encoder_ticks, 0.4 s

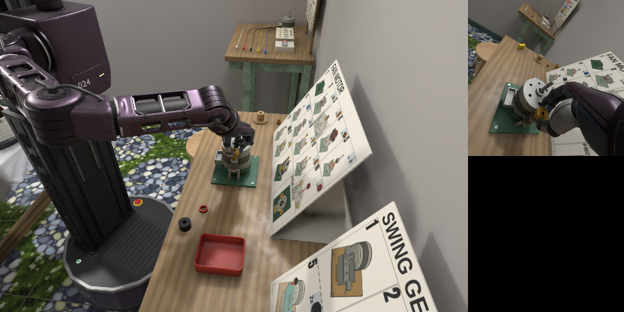R joints 89 24 -94 73 113 -55 -40, 559 15 110, 0 -1 -100, 15 99 -1, 18, tips 12 26 104, 20 56 105, 5 56 105, -8 34 54, -18 33 49. Torso joints 630. Base. Camera 825 -517 578, -35 69 -63, 89 45 0
3057,2316,976,2880,3329,1422,1592,18,12,26,104,20,56,105,5,56,105,-8,34,54,-18,33,49,630,0,0,2048

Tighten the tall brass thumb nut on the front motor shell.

3215,2324,735,3093,2968,1631,2426,1,15,43,97,18,47,103,5,48,102,-8,34,51,-17,33,47,631,0,0,2048
